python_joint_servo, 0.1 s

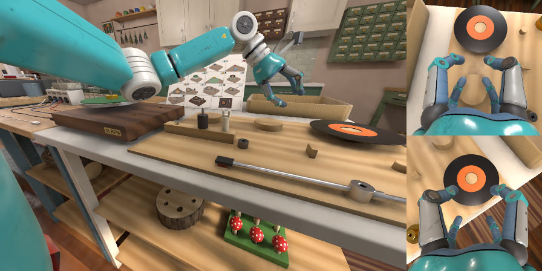R joints 74 43 -51 68 -77 65 -86, 629 -121 106, 21 66 -72, 54 -69 -48, 76, tips 0 -45 123, 44 0 123, 0 45 123, -45 0 123. L joints 62 40 -31 83 -99 74 -71, 605 130 106, 29 -63 -72, -45 -75 48, 49, tips 0 31 123, 32 0 123, 0 -31 123, -32 0 123. Torso joints 350. Base. Head 40 23. Camera 149 60 156, 70 59 -40, 65 -76 0
right.servo_j([1.300, 0.751, -0.890, 1.190, -1.350, 1.136, -1.503])
right.gripper.move(0.076)
right.move_thumb(0.000, -0.045, 0.123)
right.move_index(0.044, 0.000, 0.123)
right.move_middle(0.000, 0.045, 0.123)
right.move_ring(-0.045, 0.000, 0.123)
left.servo_j([1.075, 0.690, -0.536, 1.440, -1.722, 1.289, -1.244])
left.gripper.move(0.049)
left.move_thumb(0.000, 0.031, 0.123)
left.move_index(0.032, 0.000, 0.123)
left.move_middle(0.000, -0.031, 0.123)
left.move_ring(-0.032, 0.000, 0.123)
torso.move(0.350)
base.move(0.000, 0.000, 0.000)
head.move(0.701, 0.405)

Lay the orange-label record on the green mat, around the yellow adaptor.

right.servo_j([1.282, 0.706, -0.862, 1.126, -1.307, 1.132, -1.594])
right.move_index(0.045, 0.000, 0.123)
left.servo_j([1.061, 0.586, -0.499, 1.286, -1.618, 1.216, -1.473])
left.gripper.move(0.050)
left.move_index(0.031, 0.000, 0.123)
left.move_middle(0.000, -0.032, 0.123)
left.move_ring(-0.031, 0.000, 0.123)
head.move(0.700, 0.405)
